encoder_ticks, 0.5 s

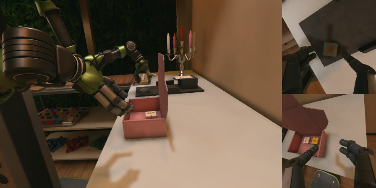R joints 19 2 106 69 -100 58, 557 -196 185, 60 39 -70, 32 -92 -23, 54, tips 0 -36 145, 12 35 146, -12 35 146. L joints 27 7 98 22 -75 123, 525 431 90, 1 22 -98, 90 -43 -8, 67, tips 0 43 145, 12 -41 146, -12 -41 146. Torso joints 740. Base. Camera 671 -584 331, -16 94 -31, 99 14 -8
2266,2066,3256,2832,911,2710,54,0,-36,145,12,35,146,-12,35,146,2354,2124,3164,2297,1195,3446,67,0,43,145,12,-41,146,-12,-41,146,740,0,0,2048

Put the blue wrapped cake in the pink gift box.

2266,2066,3256,2832,911,2710,55,0,-36,145,12,36,146,-12,35,147,2349,2116,3093,2305,1271,3419,67,0,42,145,12,-41,146,-12,-41,146,740,0,0,2048
